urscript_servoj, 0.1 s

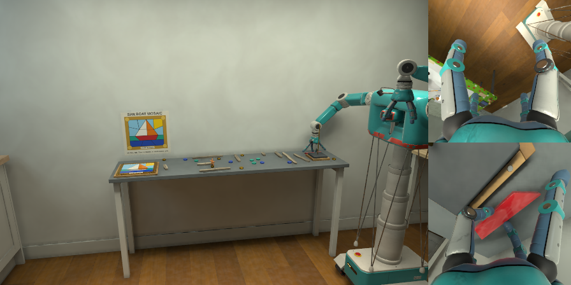R joints 9 86 -51 87 86 -48 91, 277 -609 19, 0 -1 -100, 5 -100 1, 26, tips 0 -21 123, 93 0 112, 0 18 123, -96 0 109. L joints 91 92 -62 99 -68 110 -57, 389 429 485, 0 0 -100, 0 -100 0, 126, tips 0 73 123, 73 0 123, 0 -73 123, -73 0 123. Torso joints 552. Base. Camera 1333 1620 738, -11 -96 -26, -99 12 -2
servoj([0.1545, 1.4946, -0.8818, 1.5262, 1.5001, -0.8318, 1.5913]) # right
rq_move(202) # right
set_thumb([0.000, -0.021, 0.123]) # right
set_index([0.093, 0.000, 0.112]) # right
set_middle([0.000, 0.018, 0.123]) # right
set_ring([-0.096, 0.000, 0.109]) # right
servoj([1.5945, 1.5997, -1.0877, 1.7342, -1.1900, 1.9148, -0.9923]) # left
rq_move(0) # left
set_thumb([0.000, 0.073, 0.123]) # left
set_index([0.073, 0.000, 0.123]) # left
set_middle([0.000, -0.073, 0.123]) # left
set_ring([-0.073, 0.000, 0.123]) # left
set_torso([0.552])
set_base([0.000, 0.000, 0.0000])

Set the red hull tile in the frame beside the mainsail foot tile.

rq_move(224) # right
set_thumb([0.000, -0.015, 0.120]) # right
set_index([0.095, 0.000, 0.110]) # right
set_middle([0.000, 0.010, 0.119]) # right
set_ring([-0.095, 0.000, 0.110]) # right
set_base([0.000, 0.000, 0.0001])
